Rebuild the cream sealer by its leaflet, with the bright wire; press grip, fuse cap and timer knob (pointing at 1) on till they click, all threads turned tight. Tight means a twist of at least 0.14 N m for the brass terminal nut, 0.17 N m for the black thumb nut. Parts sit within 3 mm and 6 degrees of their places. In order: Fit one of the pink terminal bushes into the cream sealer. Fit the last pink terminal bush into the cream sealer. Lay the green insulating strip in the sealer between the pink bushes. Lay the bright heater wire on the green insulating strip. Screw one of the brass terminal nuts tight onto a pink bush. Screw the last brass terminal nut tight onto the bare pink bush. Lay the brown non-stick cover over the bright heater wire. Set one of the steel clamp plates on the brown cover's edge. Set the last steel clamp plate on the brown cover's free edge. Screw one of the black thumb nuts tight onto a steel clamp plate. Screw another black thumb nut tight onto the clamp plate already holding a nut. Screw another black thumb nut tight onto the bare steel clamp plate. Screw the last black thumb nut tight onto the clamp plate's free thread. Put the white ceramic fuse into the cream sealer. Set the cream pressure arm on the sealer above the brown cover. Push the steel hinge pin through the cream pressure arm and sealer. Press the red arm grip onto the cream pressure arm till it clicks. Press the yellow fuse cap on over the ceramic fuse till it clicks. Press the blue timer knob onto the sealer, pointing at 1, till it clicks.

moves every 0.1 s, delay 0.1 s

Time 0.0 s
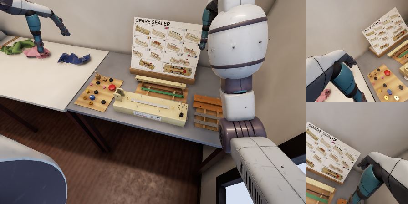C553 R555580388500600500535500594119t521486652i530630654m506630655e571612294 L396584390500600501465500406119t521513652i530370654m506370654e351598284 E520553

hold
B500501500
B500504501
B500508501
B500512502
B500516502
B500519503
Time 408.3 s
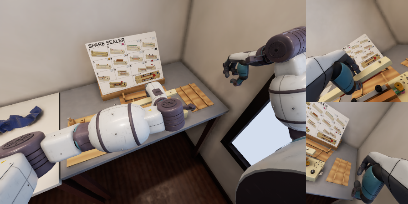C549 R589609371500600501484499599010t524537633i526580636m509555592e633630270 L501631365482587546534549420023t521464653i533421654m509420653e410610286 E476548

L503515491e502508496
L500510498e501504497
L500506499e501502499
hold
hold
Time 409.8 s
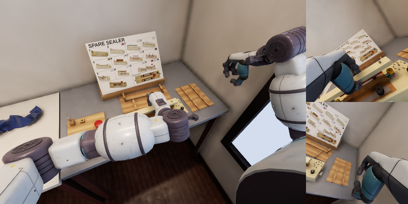C549 R589609371500600501484499599010t524537633i526580636m509555592e633630270 L503640357478588542535547419023t521464653i533421654m509420654e413614284 E476548

L502500497498500500500
L500501499496500499500
L499501502493500497500
L498502504491499496500e499499500
L497501506491499496500
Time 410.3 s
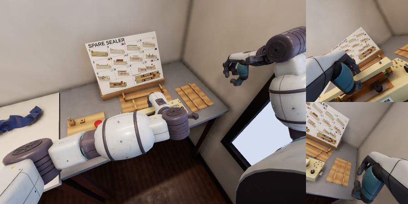C549 R589609371500600501484499599010t524537633i526580636m509555592e633630270 L503641357481591536536540416023t520464653i533422654m509420654e413615283 E476548

L497501506491500496500
L498503505492500497500
L498503503495500498500
L500504502497500499500
L500505501499500499500
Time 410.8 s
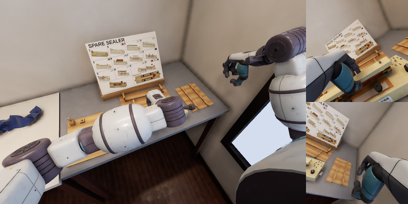C549 R589610371500600501484499599010t524537633i526580636m509555592e633630270 L502643359485596524538527412023t521464653i533421654m509420654e413615283 E476548

L500505500
L499505499
L499502499
L498501499
L498500499
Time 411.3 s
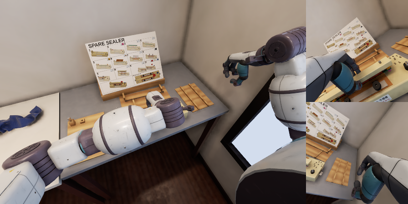C549 R589610371500600501484499599010t524537633i526580636m509555592e633630270 L502645359486596523538527412023t521464653i533421654m509420654e413617282 E476548

L498500499
L498500499
hold
hold
L500499500
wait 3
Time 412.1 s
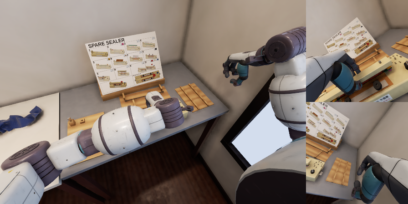C549 R589610371500600501484499599010t524537633i526580636m509555592e633630270 L502645359486596523538527412023t521464653i533421654m509420654e412617282 E476548

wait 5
L500500500t502475492i499511497m500509497
Lt500494498i500503499m500502499
Lt500501500i500499500m500499500
hold
Lt500501500i499499500
Lm500499500
Lt500503500i500497500m500497500
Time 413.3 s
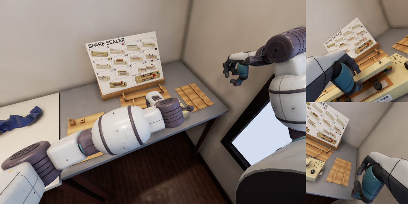C549 R589610371500600501484499599010t524537633i526580636m509555592e633630270 L502645359486596523538527412028t521467653i533419655m509418654e412617282 E476548

Lt500505500i500495500m500494500
Lt500504500
Lt500501500i500498500m500498500
Lm500501500
L499500499
L499501499
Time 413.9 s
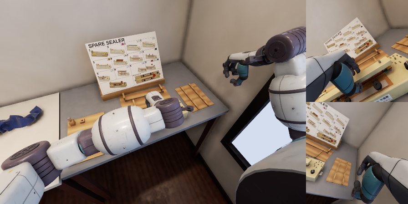C549 R589610371500600501484499599010t524537633i526580636m509555592e633630270 L502645359486596523538527412036t521470653i533414655m509414654e412617282 E476548

hold
L500499500
L500492500
L499485500
L497477500
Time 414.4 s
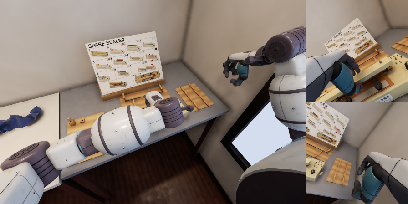C549 R589610371500600501484499599010t524537633i526580636m509555592e633630270 L501644359486596523538527412036t521470653i533414655m509414654e412617282 E476548

L492473500e492488506
L479473500499502500500e479485500
L465480499498503500500e466486491
L452492498497505499500e454490478
L446502498496506498500e448491470
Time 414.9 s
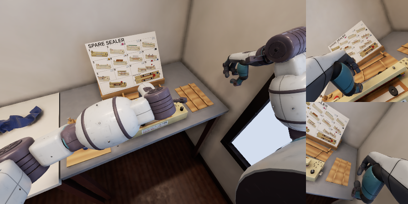C549 R588610371500600501484499599010t524537633i526580636m509555592e632630270 L493633358487596523536526410036t521470653i533414655m509414654e404611282 E476548

L444507498496507499500e446491464
L445507498496508499500e448488462
L445508498496508498500e450487460
L444507498496508498500e452484459
L444507497495509498500e456483459
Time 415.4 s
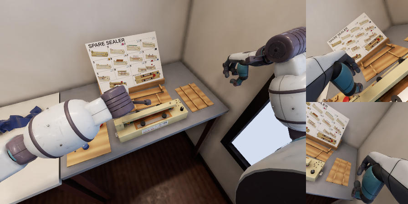C549 R589610371500600501484499599010t524537633i526580636m509555592e632630270 L464636358491598517524518405035t521470653i533414655m509414654e379606265 E476548

L444506498495509498500e460480459
L444507498495509498500e463480460
L445507499496509498500e467479461
L445507499496509498500e471479463
L445506499496509498500e475478465
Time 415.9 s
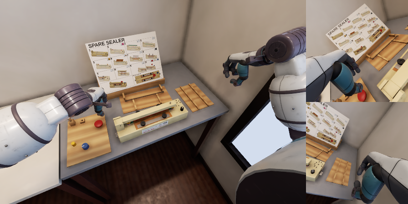C549 R589610371500600501484499599010t524537633i526580636m509555592e633630270 L437639356496599510508510401035t521470653i533414655m509414654e359596245 E476548

L444507498496509498500e478479468
L445508498496508498500e481481471
L446507498496507499500e484482475
L449506499497507499500e488484479
L454506499497506499500e490486482
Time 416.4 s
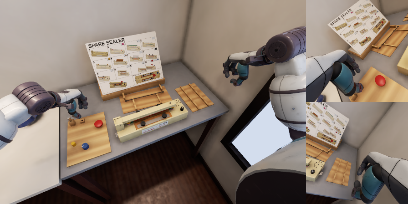C549 R589609371500600501484499599010t524537633i526580636m509555592e633630270 L412642355498600504495503400035t521470653i533414655m509414654e349586230 E476548

L459506499498504499500
L466504499498503499500
L472504499
L479502499
L486503499
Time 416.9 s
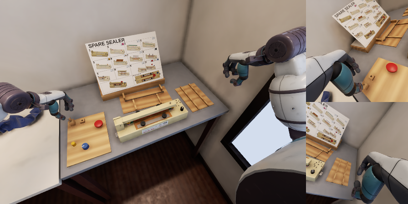C549 R589609371500600501484499599010t524537633i526580636m509555592e633630270 L391645355500600500488500401035t521470653i533414655m509414654e345581223 E476548

L494501499
hold
hold
L500500501
Li500501500
L501501500t500496500i500504500m500503501
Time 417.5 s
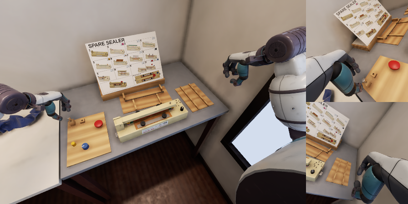C549 R589609371500600501484499599010t524537633i526580636m509555592e633630270 L388646355500600500488500401035t521470653i533414655m509414654e344581222 E476548

L502503500t501495499i500503499m500501500
L504505500t501500500i500501500
L504506500t500499500i500501500m500502500
L504506500t501490498i500505499m500506499
L503505500t500501500i501500500m500499500
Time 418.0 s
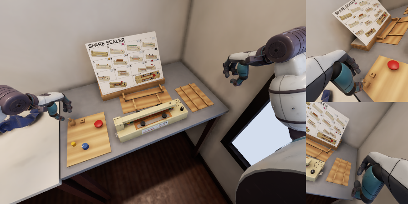C549 R589610371500600501484499599010t524537633i526580636m509555592e633630270 L390648355500600500488500401030t522467653i533418654m509417654e345582222 E476548

L503509500t500501500i500499500m500499500
L502514499t499504501i500498501m500499501
L501516499
L500512500
L499506500
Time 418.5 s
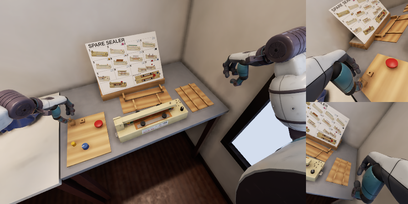C549 R589610371500600501484499599010t524537633i526580636m509555592e633630270 L391653355500600500488500401028t521466653i533418655m509418655e346584223 E476548

L500503500
hold
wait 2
Lt500498500i500503500m500503500
Lt500495500i500506500m500505500
Lm500505500
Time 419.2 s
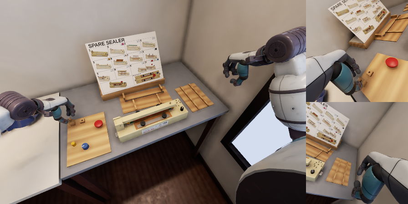C549 R589609371500600501484499599010t524537633i526580636m509555592e633630270 L391654355500600500488500401027t521466653i533419655m509419655e346585223 E476548

Lt500496500i500506500m500505500
Lt500497501i500506500m500505500
Lt500497501i500506500m500506500
Lt500496500i500506500m500506500
Lt500494500i500506500m500506500
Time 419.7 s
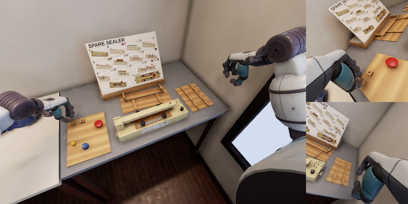C549 R589610371500600501484499599010t524537633i526580636m509555592e633630270 L391654355500600500488500401010t522459654i533429655m509428655e346585223 E476548

Lt500498499i500506499m500503499
Lt500493498i499503498
Lt501486495i499505497m500505496
Lt502480493i498506497m499507496
L500499500t502483495
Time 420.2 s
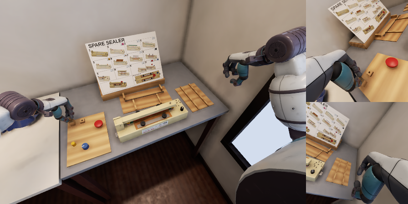C549 R589610371500600501484499599010t524537633i526580636m509555592e633630270 L391654355500600500488500401005t522456653i534432654m509430654e346585223 E476548

L500497500t501485496
L500495500e498494500
L500493500t501489497i499506498m500506498
L500491500
L500489500t501489496m500506497
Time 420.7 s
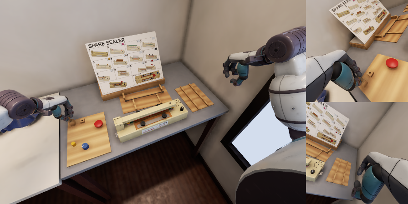C549 R589609371500600501484499599010t524537633i526580636m509555592e633630270 L391652355500600500488500401004t522455653i534432655m508430654e346583223 E476548

L499488500
L499487500
L500488500
L500489500
L500492500t501487496i498507497m500507497
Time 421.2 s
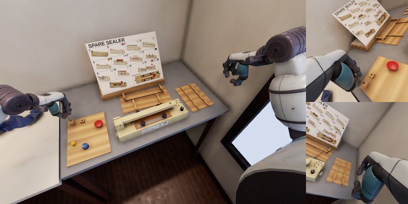C549 R589610371500600501484499599010t524537633i526580636m509555592e633630270 L391646355500600500488500401004t522455653i534432654m508430654e345581223 E476548

hold
L501499500
hold
hold
L501495500
L502490499
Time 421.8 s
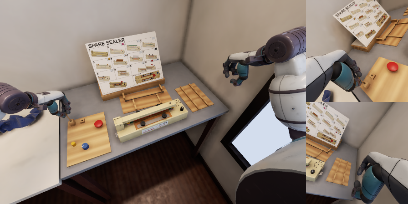C549 R589610371500600501484499599010t524537633i526580636m509555592e633630270 L391645355500600500488500401003t522455653i534432654m509430654e345581223 E476548

L509487496502502502500
L517489492503504505500
L527492488505506509500
L531495486507507512500t502486495i498508497m500508496
L534498484508509513500t502484495
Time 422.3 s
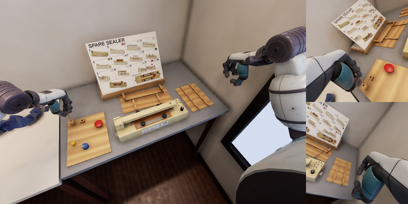C549 R589610371500600501484499599010t524537633i526580636m509555592e633630270 L397640352493600504483503401003t522455653i534432654m509430654e344580221 E476548

L532499484508510514500t502483494i498509497m499509496e501504497
L530499485508510514500e501505499
L529500487509510514500e502507500
L528502487508510514500
L527499487508509514500
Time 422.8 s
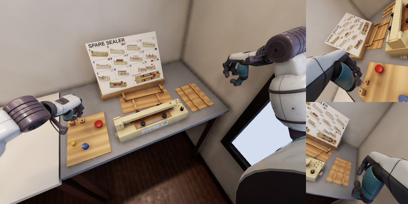C549 R589610371500600500484500599010t524537633i526580636m509555592e633630270 L411639345472594521466511407003t522455653i534433654m508431654e345583220 E476548

L526500487508509514500
L526501487509510514500
L525501488509510514500
L524501488508510514500
L524501488508509514500
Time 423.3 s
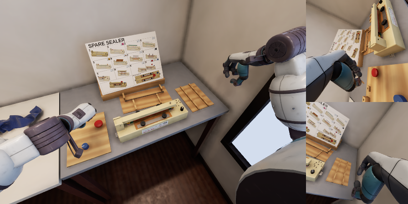C549 R589609371500600501484499599010t524537633i526580636m509555592e633630270 L423638340457581539450514415003t522455653i534433654m508431654e347589220 E476548

L524501488509509514500
L524502488509510514500e506512502
L523502488509510514500e505510502
L523501488508510514500
L524502488508509514500
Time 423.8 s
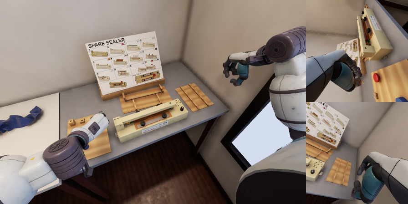C549 R589609371500600501484499599010t524537633i526580636m509555592e633630270 L435637334447560560432512428003t522455653i534433654m508431654e350595221 E476548

L524501488509509514500
L524502487509510514500
L524501487508510514500
L524501488509510514500t501484495
L525501488509509514500e508510504
